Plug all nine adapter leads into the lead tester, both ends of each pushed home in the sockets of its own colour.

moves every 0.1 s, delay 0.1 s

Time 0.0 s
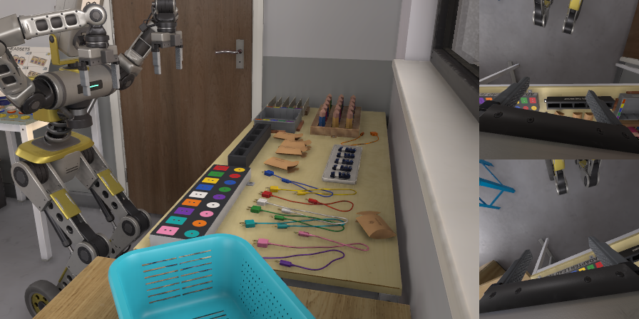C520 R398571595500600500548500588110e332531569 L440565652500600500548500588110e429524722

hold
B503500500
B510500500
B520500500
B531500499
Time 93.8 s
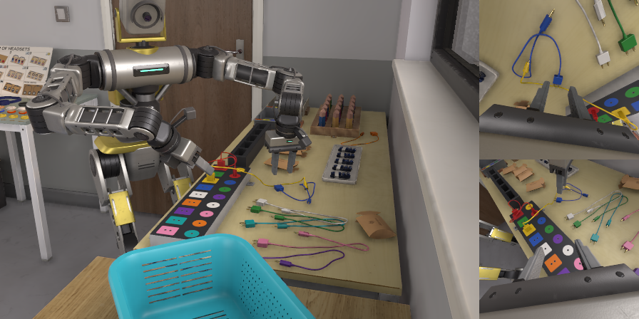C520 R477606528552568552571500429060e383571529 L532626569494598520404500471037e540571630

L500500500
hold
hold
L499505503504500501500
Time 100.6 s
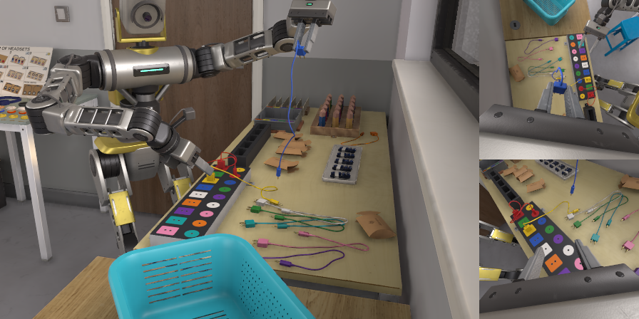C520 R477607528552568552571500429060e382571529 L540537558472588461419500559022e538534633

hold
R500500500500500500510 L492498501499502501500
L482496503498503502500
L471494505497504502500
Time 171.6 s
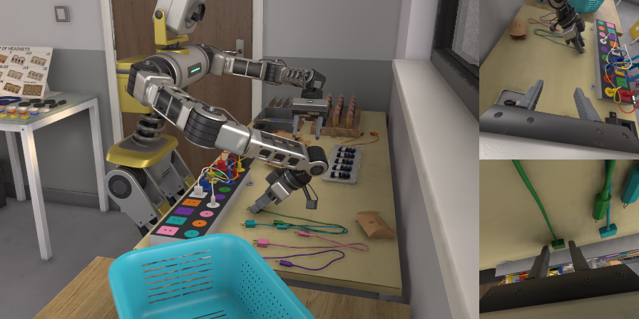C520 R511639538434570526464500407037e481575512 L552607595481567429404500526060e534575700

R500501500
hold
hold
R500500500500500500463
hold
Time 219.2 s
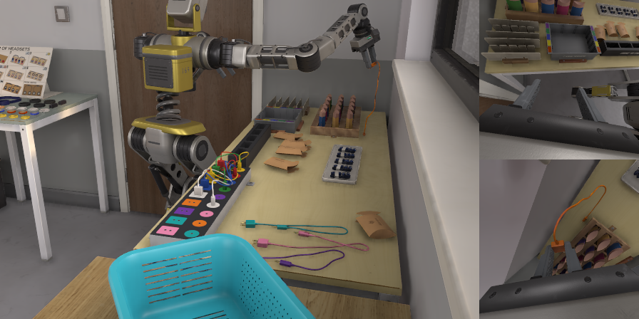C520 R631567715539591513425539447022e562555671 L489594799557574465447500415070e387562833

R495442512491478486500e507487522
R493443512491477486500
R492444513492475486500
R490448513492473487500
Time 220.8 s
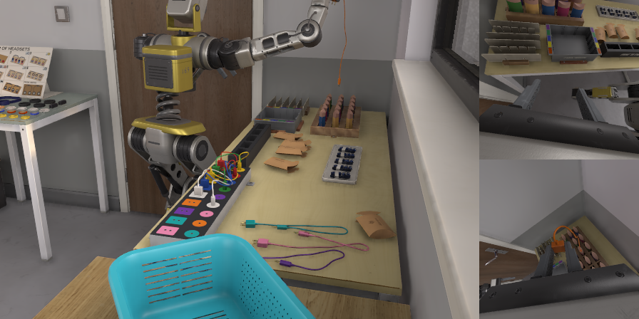C520 R594509749525570567585518450022e564537689 L491595800558573464447500415070e389563833

R449510531497473496500e501500506 L512504504499500497500
R450511530497474497500e502502511 L513504504498500496500
R452513529497475497500 L513504504498500496500
R454513528498476496500 L513504505498499497500
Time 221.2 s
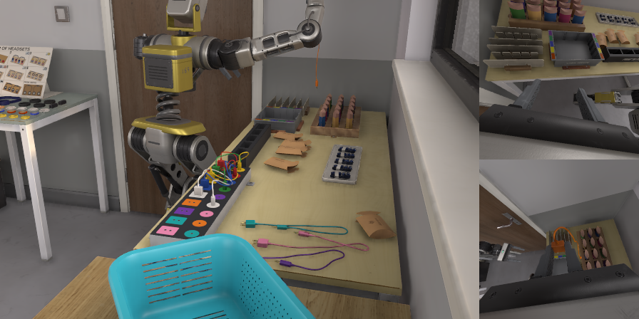C520 R573512762502572570599510487022e565537692 L496597801562569462447500415070e391566834

R456513527498476496500 L513504505498499497500
R459512526498477496500 L513504504498500497500
R462512525498479496500 L513504504498500496500
R465510522499483497500 L513504505498500496500
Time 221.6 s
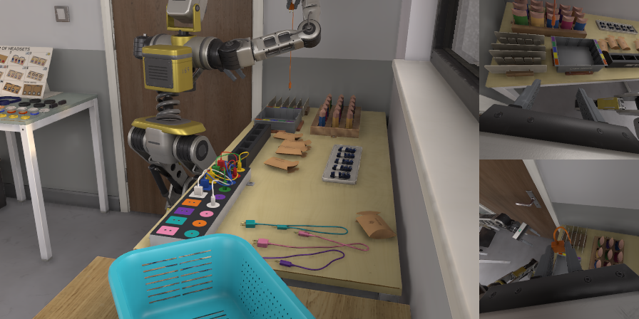C520 R554518774483575564597504522022e566538700 L502599803565565460448499415070e395569833

R468508518499486498500 L512504504498500497500
R472506514499490498500 L511504503499500497500
R477503511500494499500 L510503503499500497500
R483501506 L508503503499499498500
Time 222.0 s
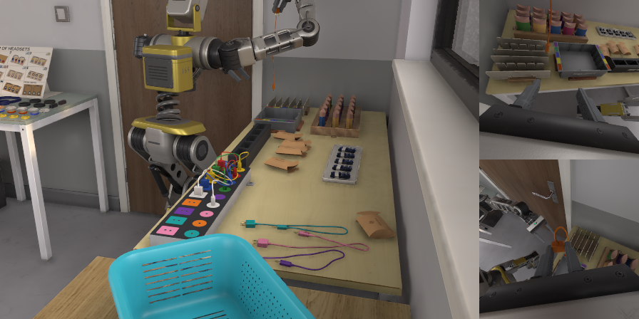C520 R540521782473577558591500542022e565537709 L507600805568560458447500415070e398572833

R488500503500499500500 L507502502499500498500
R494500501 L505501501499500499500
R498500501 L503501501
hold
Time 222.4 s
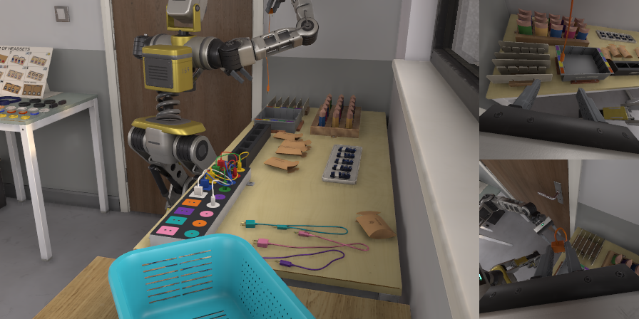C520 R534522784471577557589500545022e565537711 L510601806570558457448500415070e400574832

hold
hold
hold
hold
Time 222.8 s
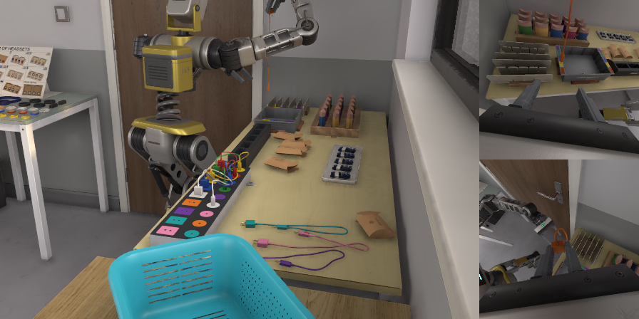C520 R534522784471577557589500545022e565537711 L511602806570558457448500415070e400574832

L499500499
hold
hold
hold
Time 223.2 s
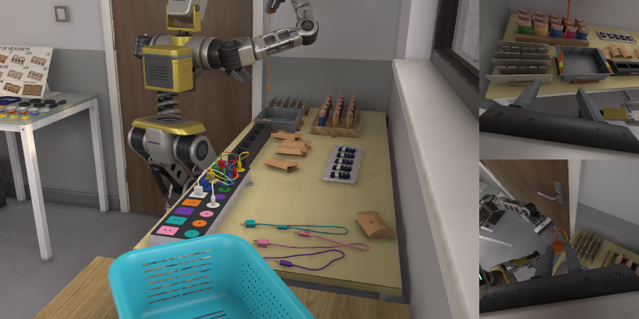C520 R534522784471577557589500545022e565537711 L510602806570558457448500415070e400574832

hold
hold
hold
hold
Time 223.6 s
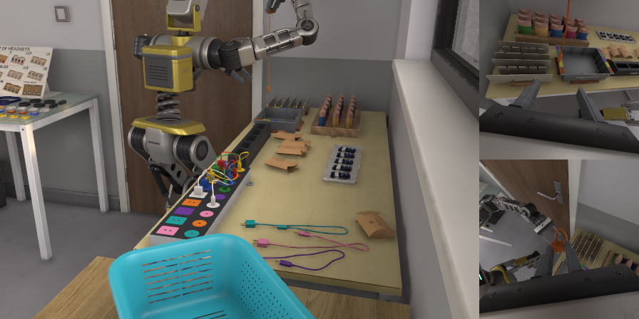C520 R534522784471577557589500545022e565537711 L510602806570558457448500415070e400574832

hold
hold
hold
L507504496501500503474
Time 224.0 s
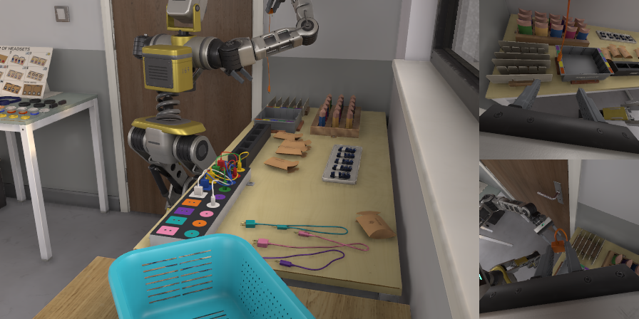C520 R534522784471577557589500545022e565537711 L510602806570558457448500415070e400574832

L516508491503500506500
L523511487504500510500
L526512485505500511500
L527512484505500511500
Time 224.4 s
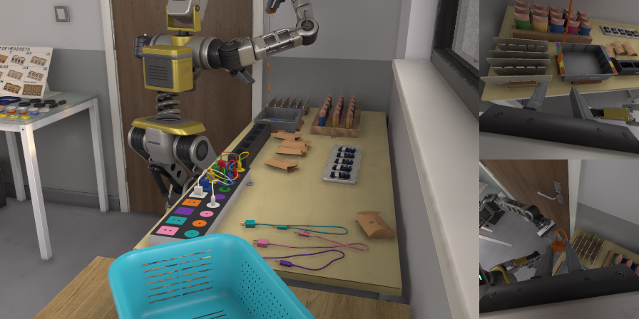C520 R534522784471577557589500545022e565536711 L516605802564565459448498415044e409572832

L527512484504500511500
L525509485503500508500
L522505487502500505500
L516502490
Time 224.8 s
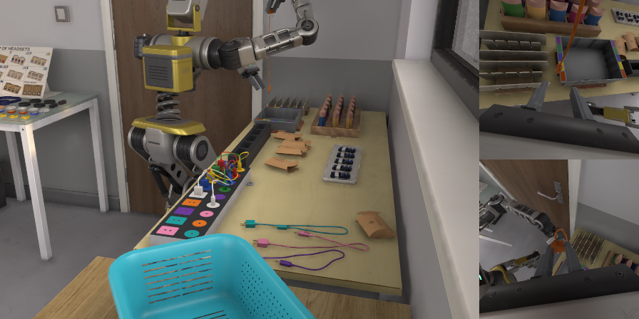C520 R534522784471577557589500545022e565536711 L528609795554576463448495415044e427568828

L511500494
L505500497
hold
hold
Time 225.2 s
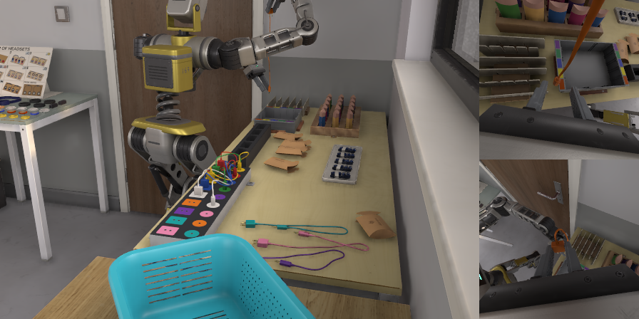C520 R534522784471577557589500545022e565536711 L533610792552577464448495415044e433567826

hold
hold
hold
hold
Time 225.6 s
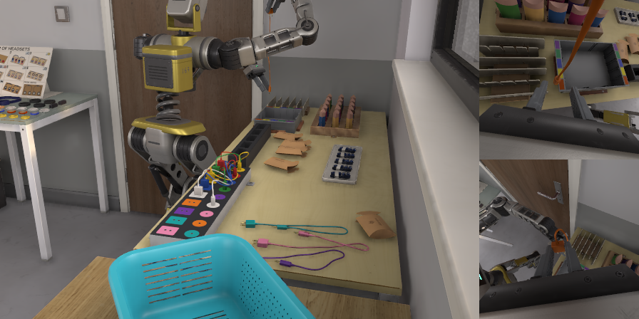C520 R534522784471577557589500545022e565537711 L533610792552577464448495415044e433567826

hold
hold
hold
hold
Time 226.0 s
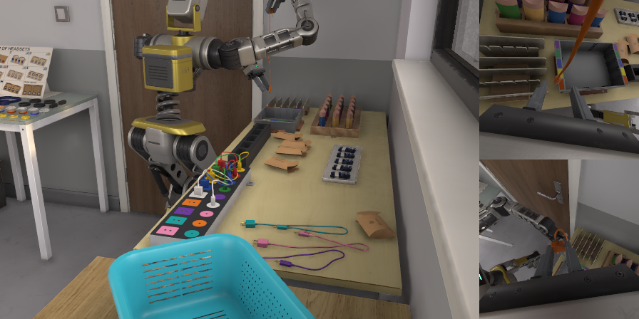C520 R534522784471577557589500545022e565537711 L533610792552577464448495415044e433567826

hold
hold
hold
L511498498498500495500
L520497496497500491490
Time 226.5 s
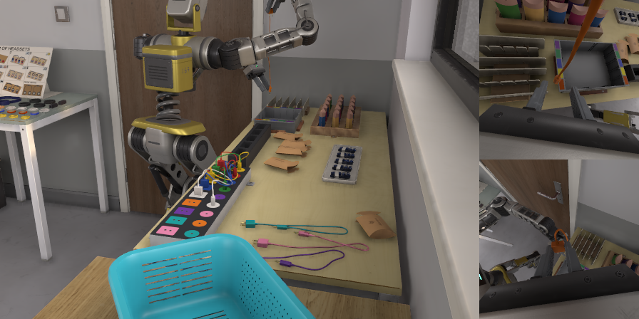C520 R534522784471577557589500545022e565537711 L533610792552577464448495415044e433567826

L515498496498500493500
L505499498499500497500
hold
L500500501
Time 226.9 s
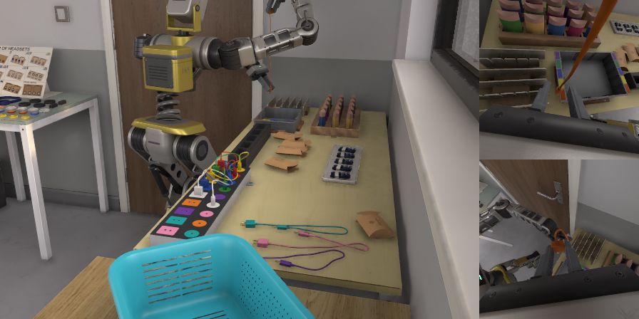C520 R534522784471577557589500545022e565537711 L538609791559571461448497415034e434570824

L500501500500500500492
L500501500
L500500500500500500474
hold
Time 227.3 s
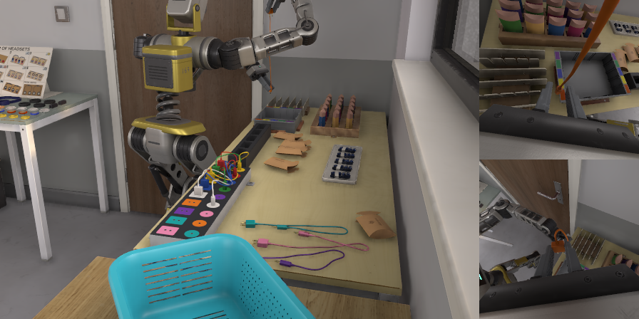C520 R534522784471577557589500545022e565537711 L538609791559571461448497415026e434571824

hold
hold
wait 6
B497500501
B490500505
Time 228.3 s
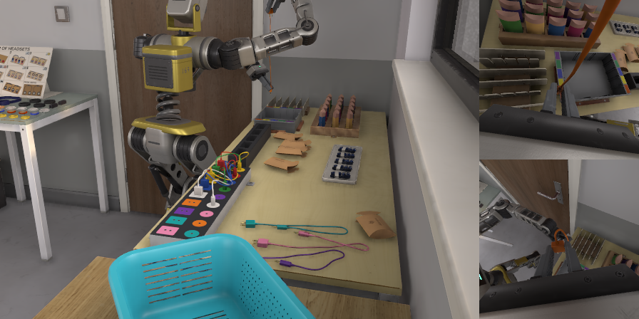C520 R534522784471577557589500545022e565537711 L538609791559571461448497415011e434571824

B480500510
B470500516
B460499521
B452499526
